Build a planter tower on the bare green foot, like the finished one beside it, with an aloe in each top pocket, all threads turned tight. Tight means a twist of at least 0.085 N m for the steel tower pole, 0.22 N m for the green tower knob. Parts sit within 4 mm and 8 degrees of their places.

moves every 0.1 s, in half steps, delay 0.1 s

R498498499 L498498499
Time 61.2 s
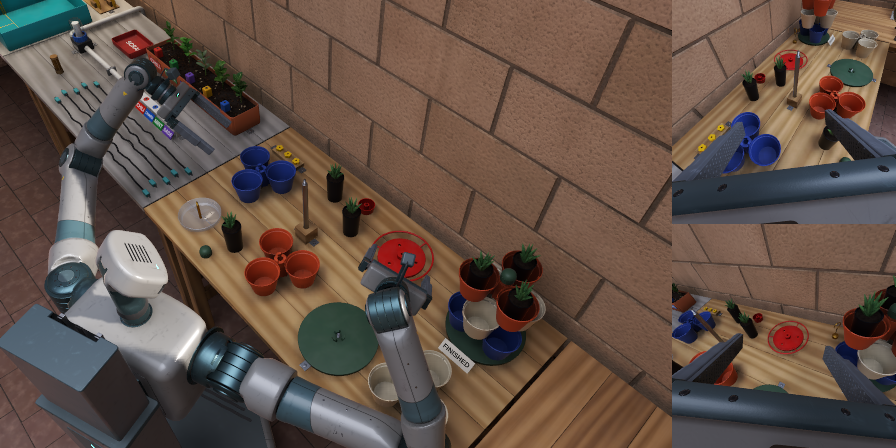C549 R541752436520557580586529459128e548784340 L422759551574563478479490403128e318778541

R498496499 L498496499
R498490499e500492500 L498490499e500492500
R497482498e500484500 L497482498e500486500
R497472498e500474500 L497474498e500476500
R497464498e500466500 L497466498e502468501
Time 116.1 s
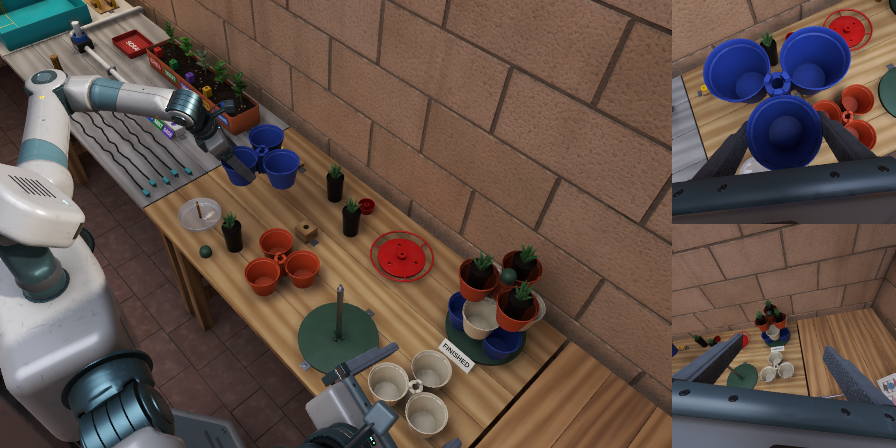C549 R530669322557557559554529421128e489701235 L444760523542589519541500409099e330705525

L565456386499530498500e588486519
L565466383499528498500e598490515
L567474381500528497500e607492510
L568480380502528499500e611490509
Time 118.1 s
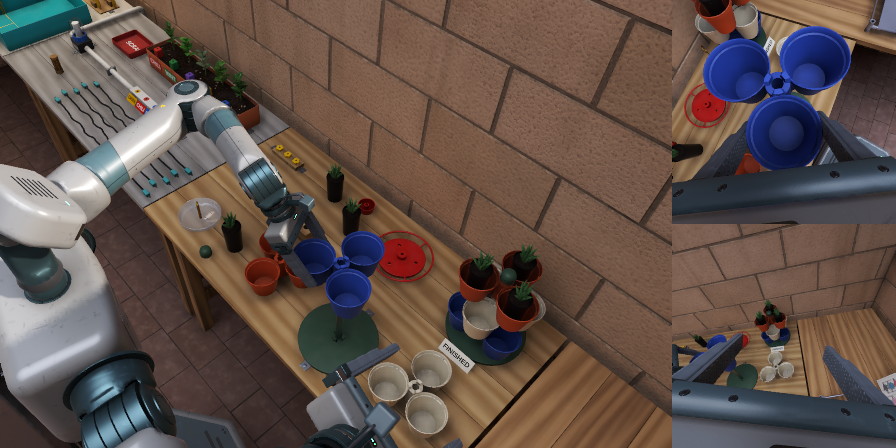C549 R530669322557557559554529421128e489701235 L495754435544588486470500405099e416702514

L498512501
L497528503498498501500
L494544502
L494552502
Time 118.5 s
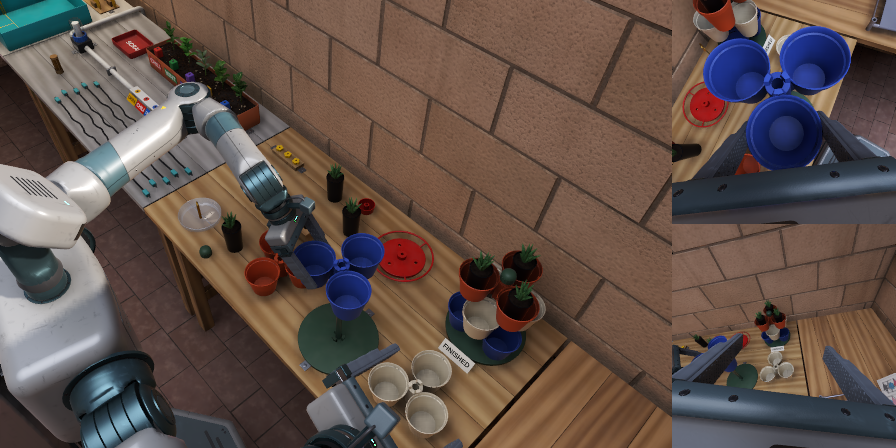C549 R531669321557557559554529421128e489701235 L495759435544589486471499404099e416705514

L496556501
L497558500
L497560500502500499500
L497562500e500538494
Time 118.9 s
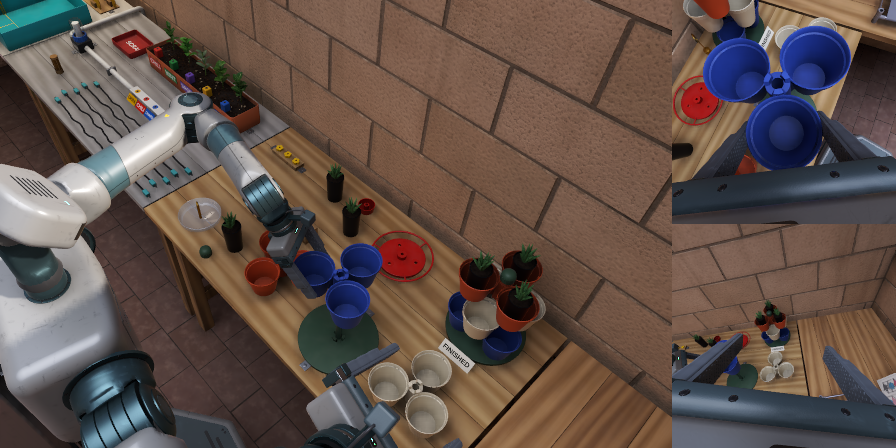C549 R531669322557557559554529421128e489701235 L495769435544589486471499404099e416713513

L497544500
hold
L496504501
L496498501
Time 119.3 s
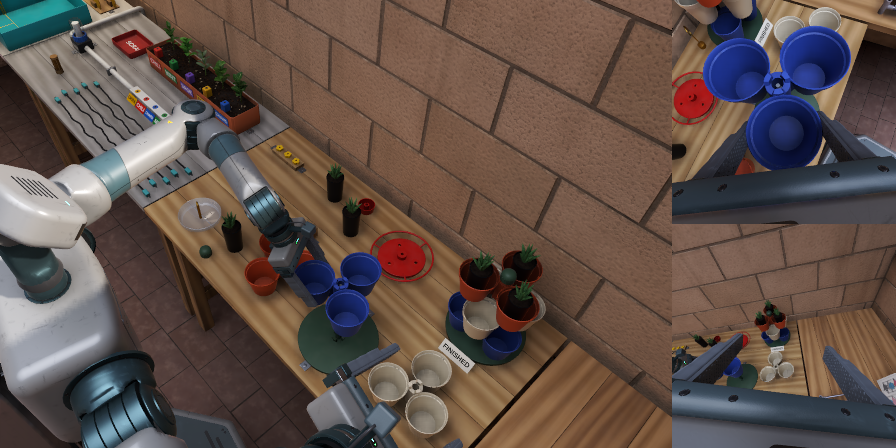C549 R531669322557557559554529421128e489701235 L495775435544589486471500404099e416716513

hold
L497502500
L497532500
L497566500
L498594501
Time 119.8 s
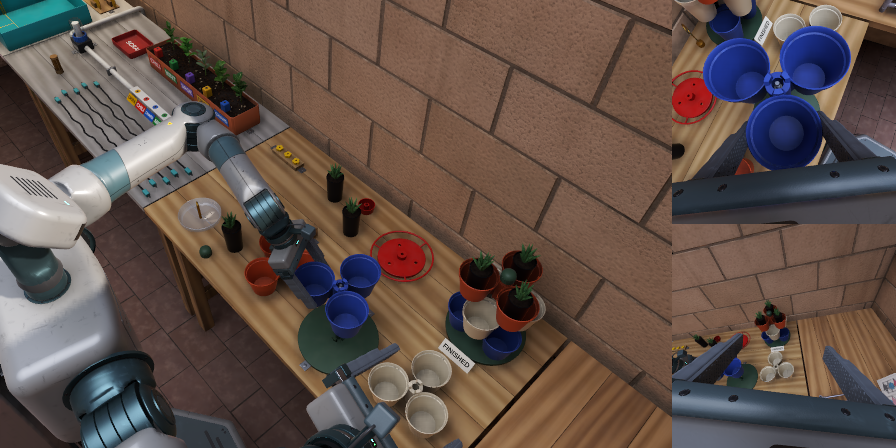C549 R531669321557557559554529421128e489701235 L495781435544589486471500404099e415720513

L498608501e489566491
L497614503
L496614501
L497612500
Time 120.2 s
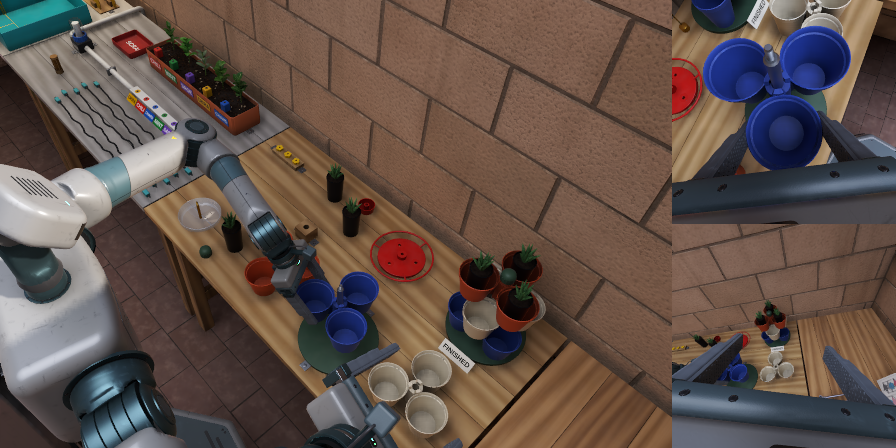C549 R531669322557557559554529421128e489701235 L495798435544589486471500404099e414729511

L497606500e489564481
L497588500
L497566500
L497536500
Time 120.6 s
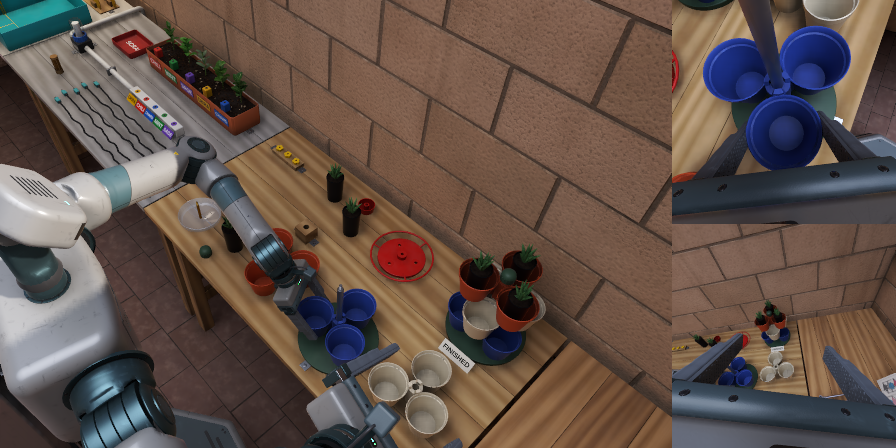C549 R531669322557557559554529421128e489701235 L495818435544589486471500404099e411743508

hold
hold
hold
hold
L496504501500500500529
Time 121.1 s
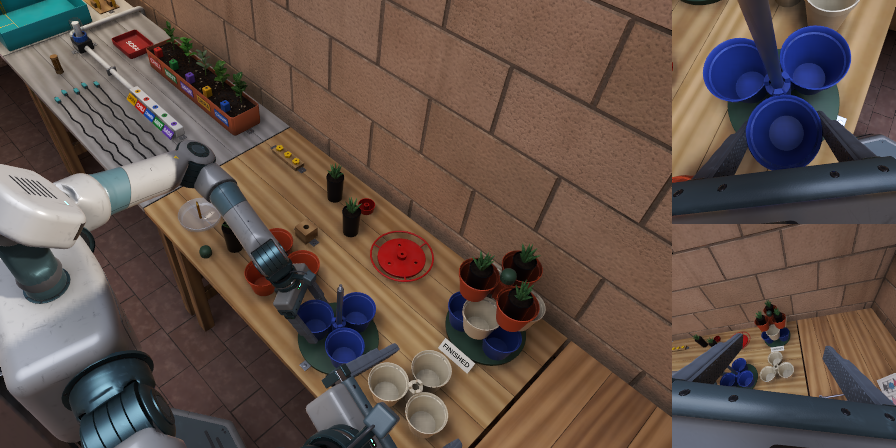C549 R531669321557557559554529421128e489701235 L495820435544589486471500404099e410744507

hold
L497502500
hold
hold
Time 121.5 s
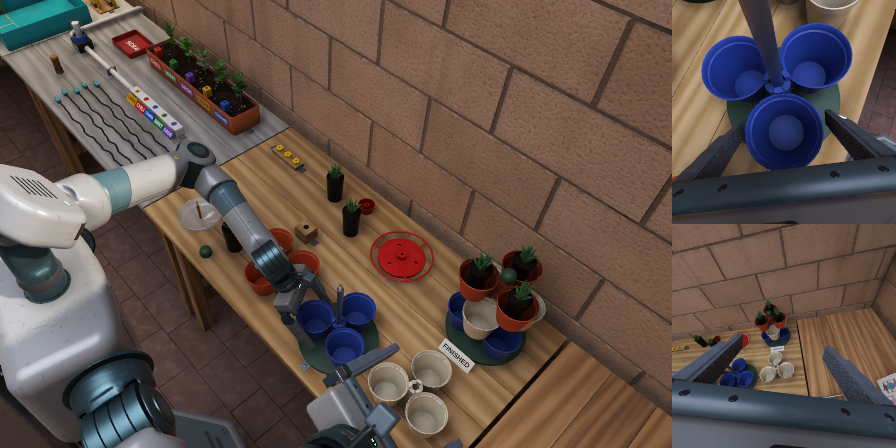C549 R531669322557557559554529421128e489701235 L495820435544589486471500404128e410744507

hold
hold
L484466506
L471434509
L472398511501504504500e501432528
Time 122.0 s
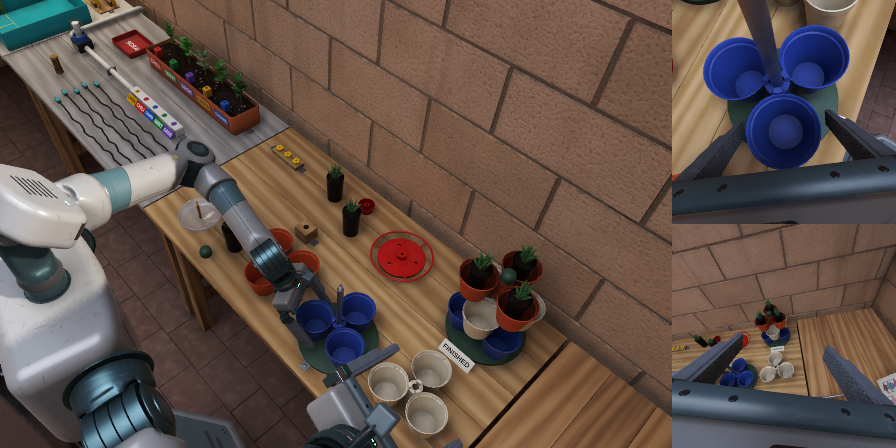C549 R531669322557557559554529421128e489701235 L493816436544589486471500404128e409742509

L489384502502506506500e521416521
L521384487501508507500e551412501
L550396470502510506500
L578414456501510504500
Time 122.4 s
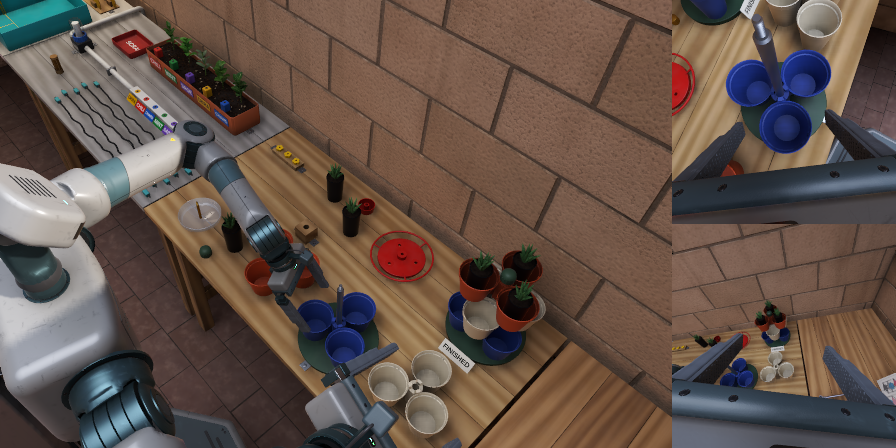C549 R530669322557557559554529421128e489701235 L495796434541590485467500406128e416727511

L592430447501512504500
L601444442501510502500
L604454439500510500500e590466430
L603474432500510497500
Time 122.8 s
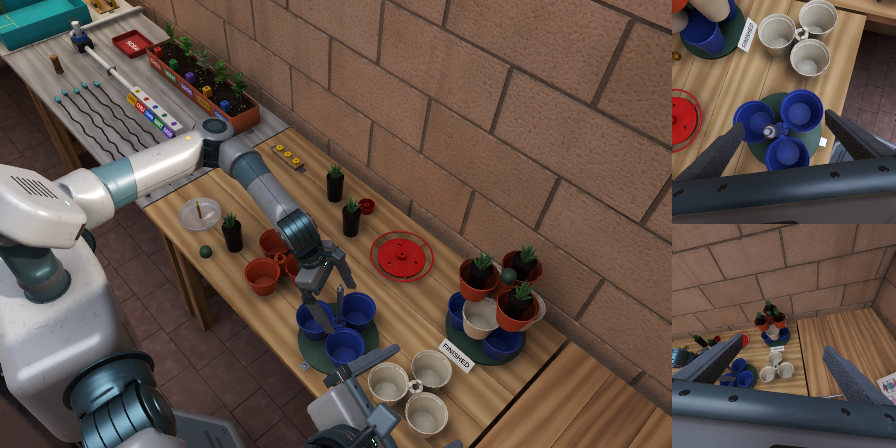C549 R531669321557557559554529421128e489701235 L511786426538591484461500408128e428721503

L598494423499512496500
L584524414498514494500
L566552411498514494500
L544576414498512494500
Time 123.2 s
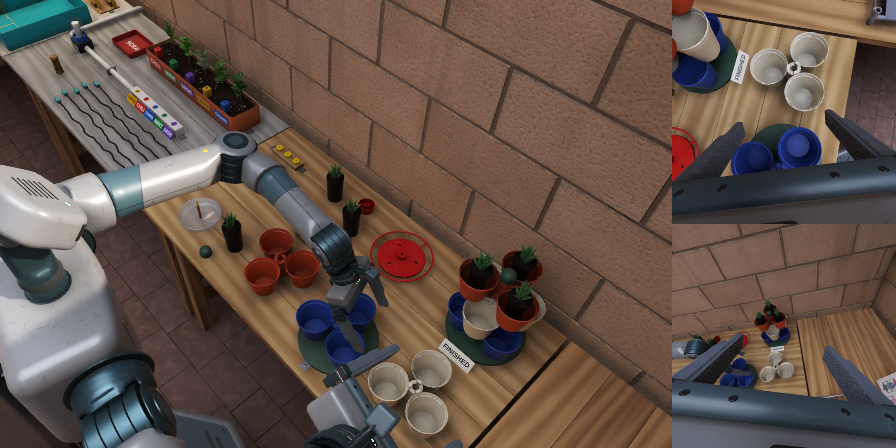C549 R531669321557557559554529421128e489701235 L528787412537591480454499411128e443720489

L527590418496510493500
L513588433496510493500
L502576448498508494500
L498546470499504496500
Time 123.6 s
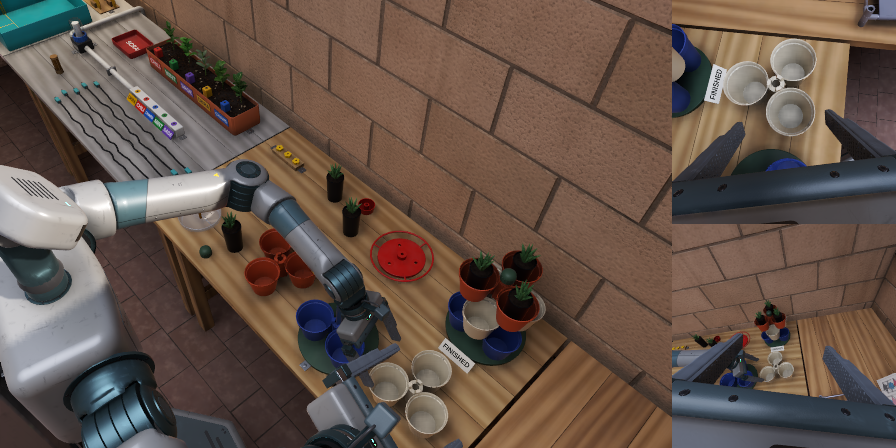C549 R531669321557557559554529421128e489701235 L534803397538589475447499415128e449733475

hold
hold
hold
hold
L506520495
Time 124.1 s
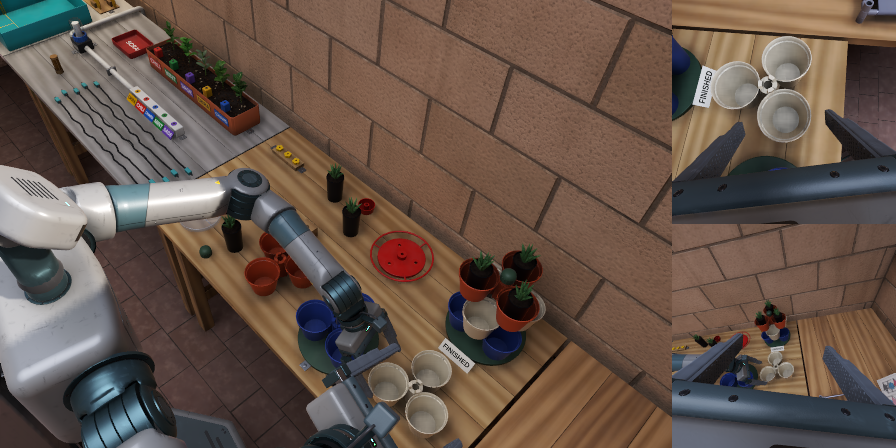C549 R531669322557557559554529421128e489701235 L534806395539589475447500415128e449735473

L516542488500500497500
L524562482
L527564482
L525558483
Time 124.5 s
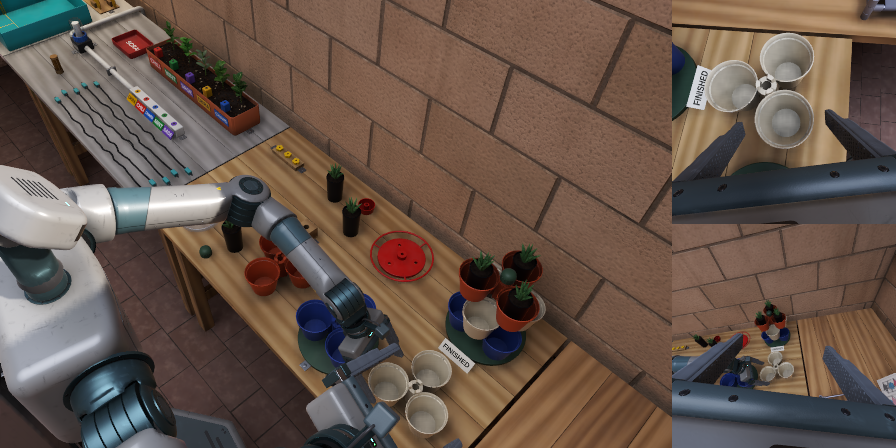C549 R531669322557557559554529421128e489701235 L536812393540588475447500415128e450739469

L521546487
L512528492
hold
hold
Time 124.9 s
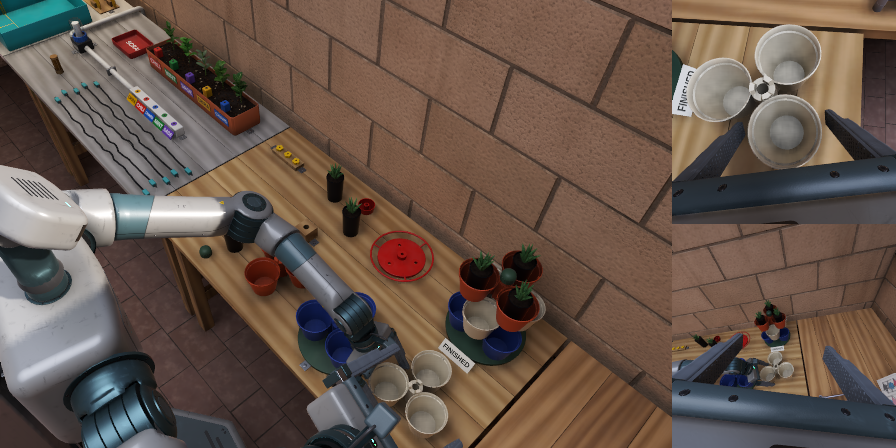C549 R531669321557557559554529421128e489701235 L541822390540588475447500415128e451744462

L496498501500500500461
hold
hold
hold
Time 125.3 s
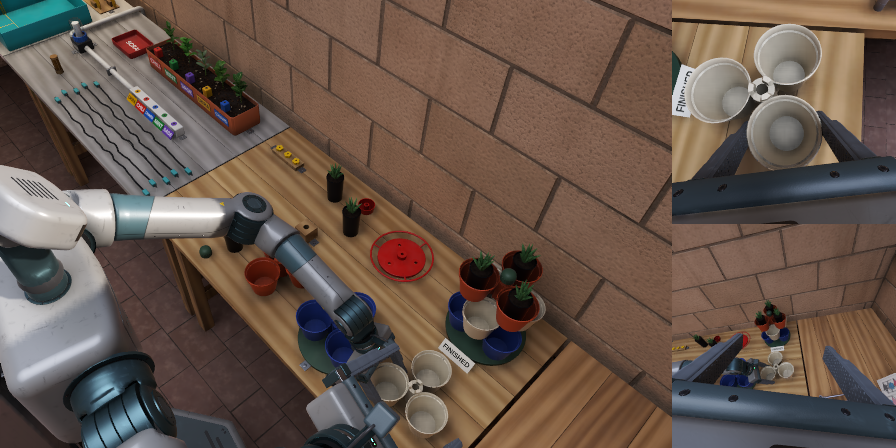C549 R531669322557557559554529421128e489701235 L541822391540588475447500415098e451744462

hold
hold
L496464501500498500500e508474506
L497430503500494500500
L495394507499486498500
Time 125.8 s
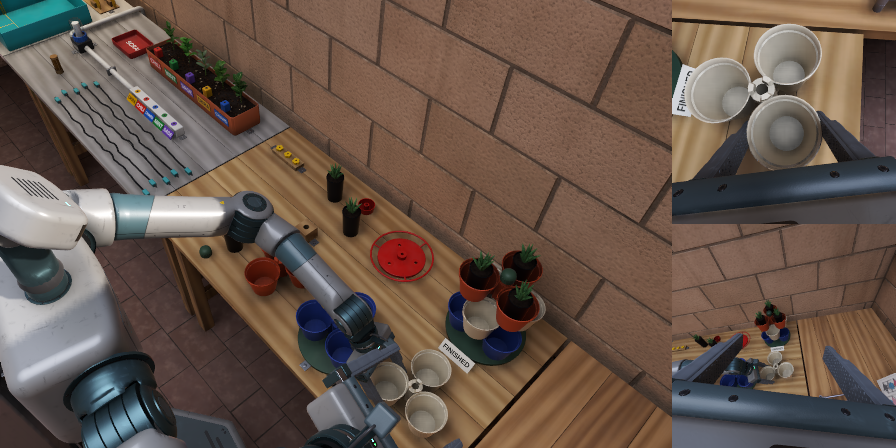C549 R531669322557557559554529421128e489701235 L541817391540588476448500414098e452740464

L491380508500478500500
L488372510500472500500
L488370513500470500500
L488372513499468498500
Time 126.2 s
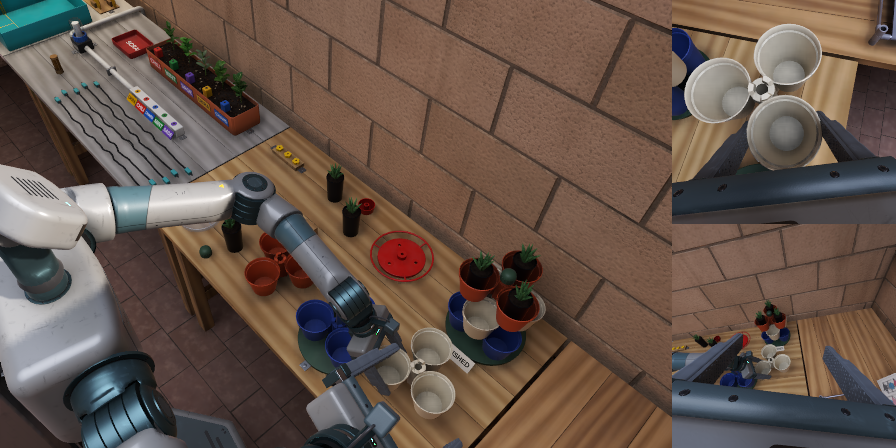C549 R531669322557557559554529421128e489701235 L539798392543588481460500408098e453732467

L486372515499468498500
L483372517500468500500
L477374520500466500500
L467378526500464500500
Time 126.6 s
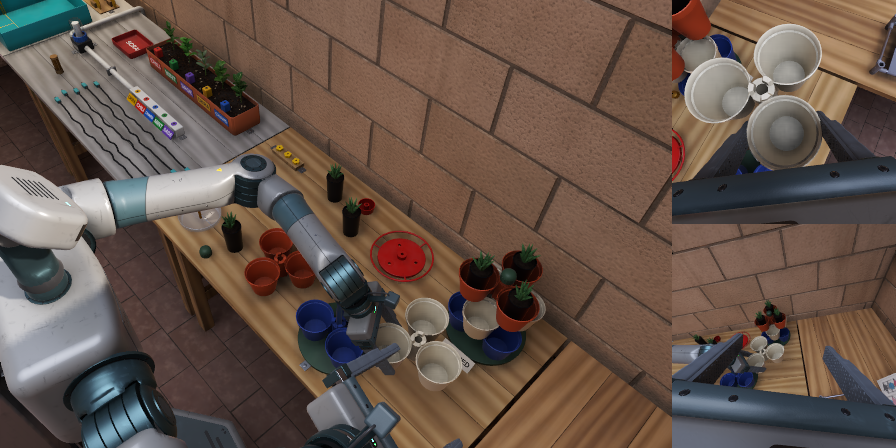C549 R531669322557557559554529421128e489701235 L537776395546588490479500402098e455720470

L455386534500462500500e502424511
L437402547500460500500e491436526
L421420555500458500500e483450536
L406450566500460500500e476470545
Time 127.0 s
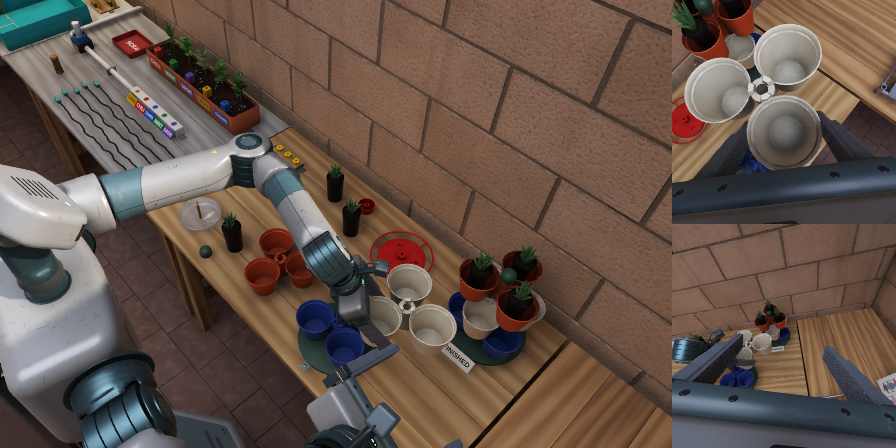C549 R531669321557557560554529421128e489701235 L527755403547588503507499400098e454705475

L397476571500464500500
L391496573501466502500
L391504573501468502500
L403508563501472502500e467494544
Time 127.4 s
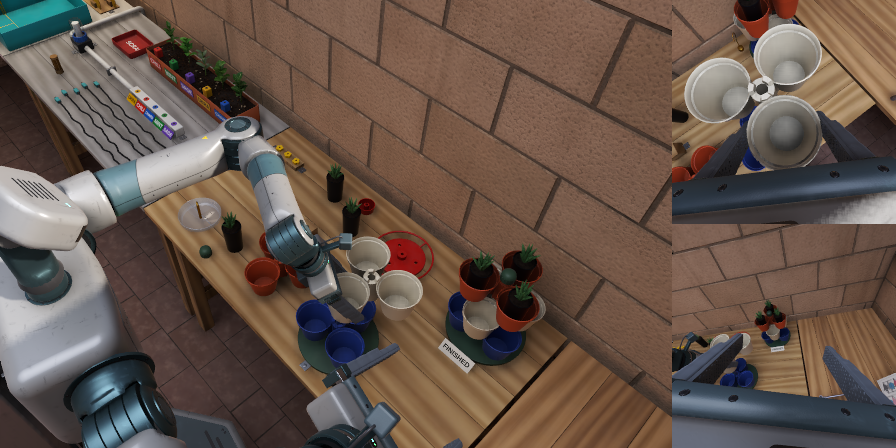C549 R531669322557557560554529421128e489701235 L509752415546588513528499404098e447704485

L421510550501478502500e470472539
L451508529501486502500e483470523
L476504515
hold
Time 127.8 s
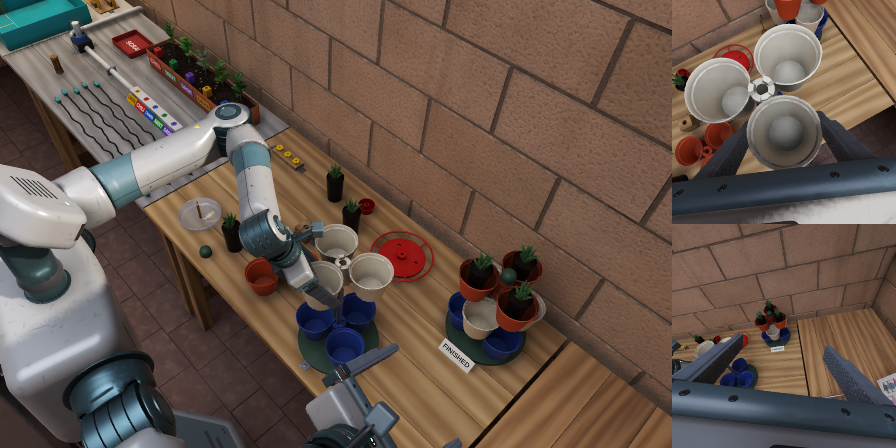C549 R530669322557557559554529421128e489701235 L499754422544588518538500408098e443700490

hold
hold
L496514498500500500500
L495528497498500501500
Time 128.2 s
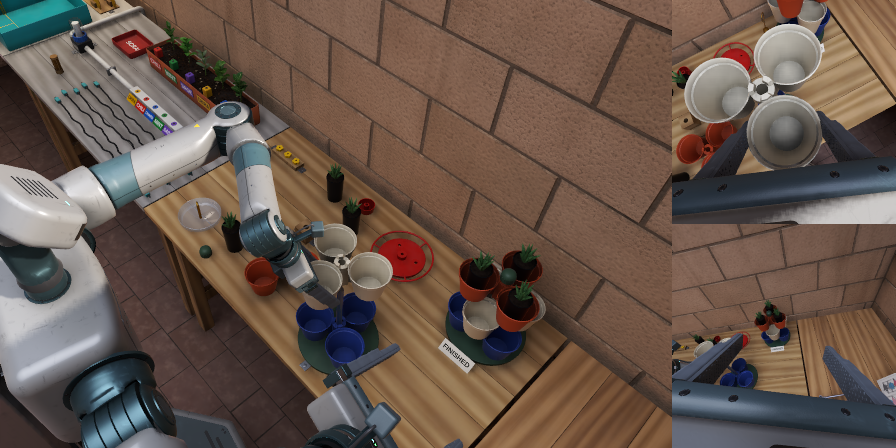C549 R531669322557557559554529421128e489701235 L499754422543588518538500408098e443700490

L495544497
L497550500
L497554503
L496554501
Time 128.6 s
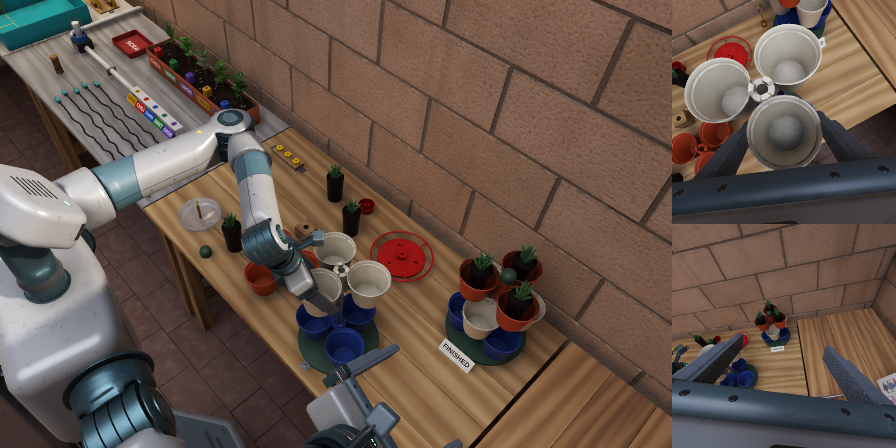C549 R531669322557557559554529421128e489701235 L498764421543589517538500408098e443706490

L496558501
L497560500
L497544500
hold
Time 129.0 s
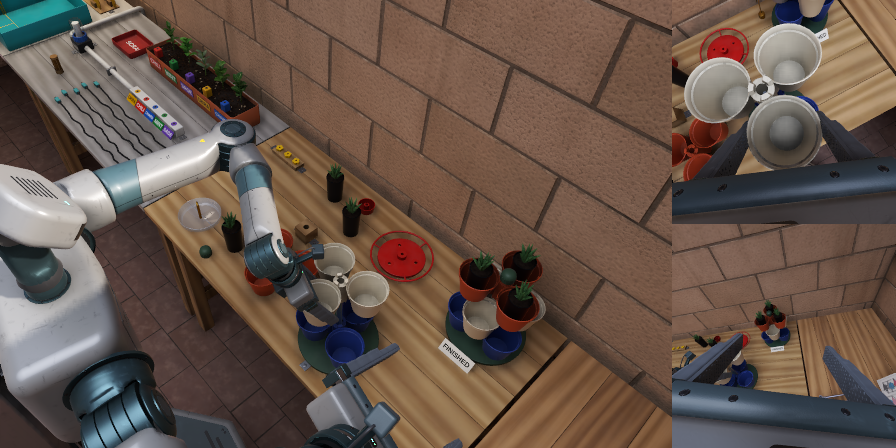C549 R531669322557557559554529421128e489701235 L498773421543589517538500408098e443712490

hold
hold
L496534501e499518498
L497572500e496544495
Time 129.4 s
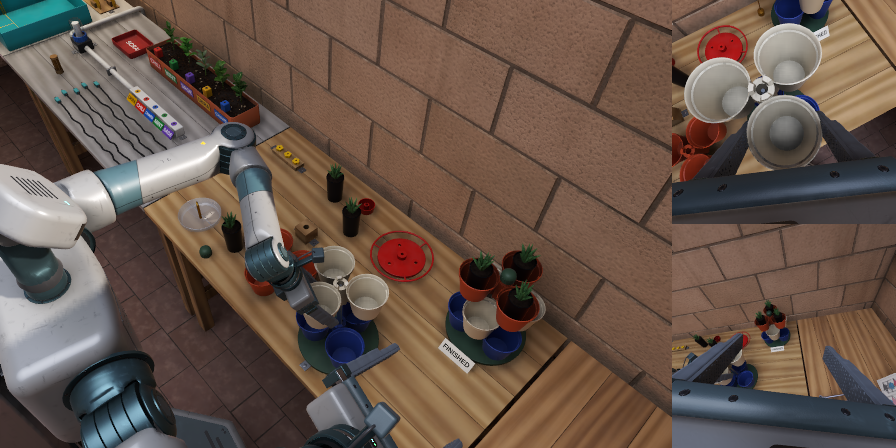C549 R531669321557557559554529421128e489701235 L498776421543589517538500408098e442715490

L497606500e492566494
L497610500e489570494
L496596501
L496574501
